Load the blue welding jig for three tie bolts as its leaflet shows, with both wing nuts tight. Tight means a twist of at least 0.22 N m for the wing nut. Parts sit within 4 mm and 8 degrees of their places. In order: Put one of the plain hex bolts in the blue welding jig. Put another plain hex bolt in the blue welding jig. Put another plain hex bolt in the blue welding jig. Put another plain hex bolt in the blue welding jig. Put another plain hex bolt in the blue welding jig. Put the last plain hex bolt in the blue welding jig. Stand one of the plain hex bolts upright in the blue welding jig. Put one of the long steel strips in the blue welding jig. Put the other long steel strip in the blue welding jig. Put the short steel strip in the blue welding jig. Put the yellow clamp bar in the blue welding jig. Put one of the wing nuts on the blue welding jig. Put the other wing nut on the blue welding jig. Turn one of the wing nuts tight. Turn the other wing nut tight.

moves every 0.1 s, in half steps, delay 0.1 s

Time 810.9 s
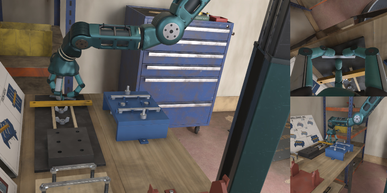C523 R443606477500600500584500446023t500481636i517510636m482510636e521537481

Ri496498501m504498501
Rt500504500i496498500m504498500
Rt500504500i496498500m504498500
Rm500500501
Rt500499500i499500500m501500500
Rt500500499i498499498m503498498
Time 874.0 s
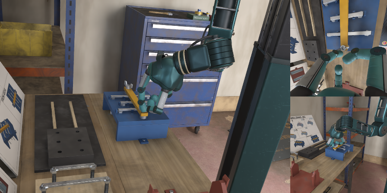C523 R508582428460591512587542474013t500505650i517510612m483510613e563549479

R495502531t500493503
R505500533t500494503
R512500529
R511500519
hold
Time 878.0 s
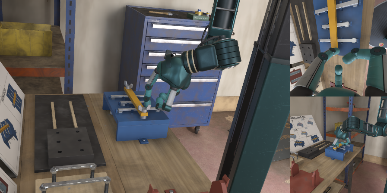C523 R515583434459591512587542474013t500494655i517510612m483510613e565550486

R495498504498498501500t500514492
R498488504501492507500t500514492
R503478500501488513500
R503472497500482521500
R502468499501480526500t500496503
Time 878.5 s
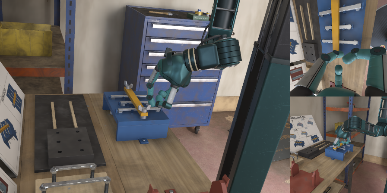C523 R514580435455589510586546478015t500509647i517510612m483510613e566550489

R500466503501480526500t500491505
R500466506501478526500t500491505
R501468507501478528500
R501468507500478527500
R500466506501478526500t500499501
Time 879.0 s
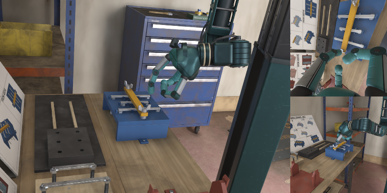C523 R514571436433575500574567495010t500501652i517510612m483510613e566550500

R498468507501480526500
R498474507501482523500
R500478506500486518500
R500488503501492510500
R500496500
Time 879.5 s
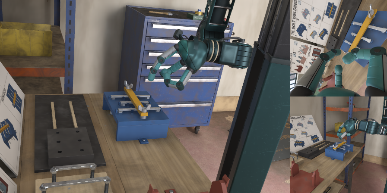C523 R513563437420559488558581508009t500500653i517510612m483510613e564548511

hold
hold
Ri500500501
Rt500488504i503502512m496502511
Rt500464508i518510531m482510531
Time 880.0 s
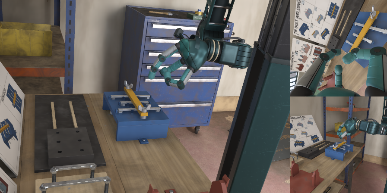C523 R513562437419558487557582509010t500499653i517510613m483510613e564548511

Rt500435504i541524538m459524538
Rt500438498i549528526m451528526
Rt500454492i534520509m466520509
hold
Ri507504498m493504498
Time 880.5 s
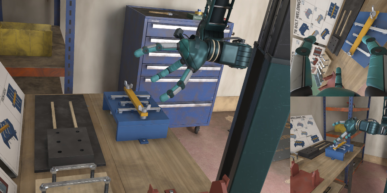C523 R513562437419558487557582509140t500421655i568539654m432539654e564548511

hold
Rt500498499
R500492500e500492500
R500476500t500500499e500476500
R500462500e500462500
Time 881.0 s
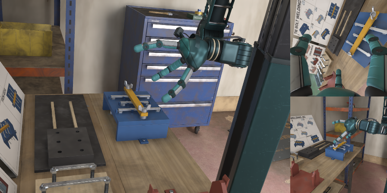C523 R513561437419558487557582509147t500415652i573542652m427542652e564547511

R500452500e500458500
R500448500e500458500
R500452500e500458500
R500456500e500458500
R500460500e500458500
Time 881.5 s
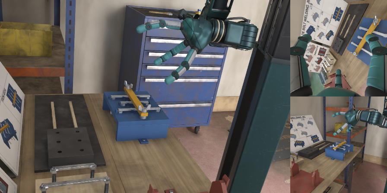C523 R513548437419558487557582509147t500416652i573542652m427542652e564536511

R500460500e500458500
R500460500e500458500
R500466500e498458501
R500478500e500464503
hold
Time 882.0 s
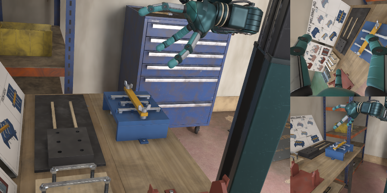C523 R513538437419558487557582509147t500416652i573542652m427542652e564525511

hold
hold
hold
R500498500
hold
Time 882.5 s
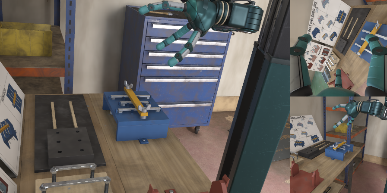C523 R513537437419558487557582509147t500416652i573542652m427542652e564523511

hold
hold
hold
hold
hold
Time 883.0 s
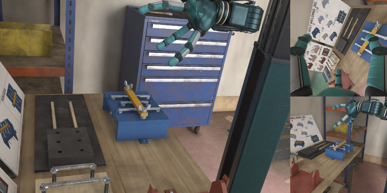C523 R513537437419558487557582509147t500416652i573542652m427542652e564523511

done
